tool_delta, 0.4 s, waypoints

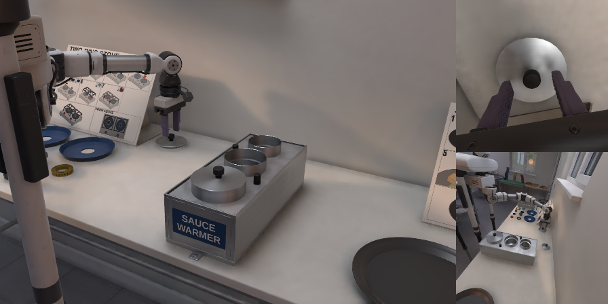R -176 538 1381, -1 100 -1, -48 -1 -88, 51. Base. Camera 1445, 1 41 91, 100 -2 0

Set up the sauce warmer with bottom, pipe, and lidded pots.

R500500519500499500483 B500500500
